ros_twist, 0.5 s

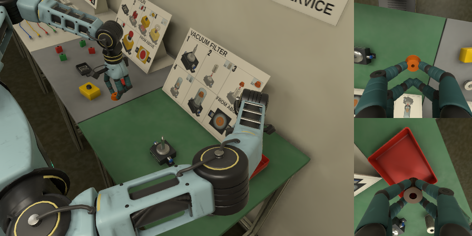R 600 -223 94, 0 0 -100, -59 -81 0, 7, tips 19 -11 130, 19 12 130, -19 15 130, -19 -15 131. L 446 213 161, 0 0 -100, -5 100 0, 17, tips 19 16 130, 19 -17 131, -19 -5 127, -19 6 127. Base. Camera 105 -465 762, 48 52 -71, 75 -66 2

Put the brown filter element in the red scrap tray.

right_twist: {linear: {x: 0.002, y: -0.001, z: -0.069}, angular: {x: 0.01, y: -0.01, z: 0.00}}
right_gripper: {position: 0.000}
right_thumb: {thumb_x: 0.000, thumb_y: 0.000, thumb_z: 0.000}
right_index: {index_x: 0.000, index_y: 0.000, index_z: 0.000}
right_middle: {middle_x: 0.000, middle_y: 0.000, middle_z: 0.000}
right_ring: {ring_x: 0.000, ring_y: 0.000, ring_z: 0.000}
left_twist: {linear: {x: 0.000, y: 0.000, z: 0.000}, angular: {x: 0.00, y: 0.00, z: 0.00}}
left_gripper: {position: 0.002}
left_thumb: {thumb_x: 0.000, thumb_y: 0.000, thumb_z: 0.000}
left_index: {index_x: 0.000, index_y: 0.000, index_z: 0.000}
left_middle: {middle_x: 0.000, middle_y: 0.000, middle_z: 0.000}
left_ring: {ring_x: 0.000, ring_y: 0.000, ring_z: 0.000}
cmd_vel: {linear: {x: 0.000, y: 0.000}, angular: {z: 0.000}}
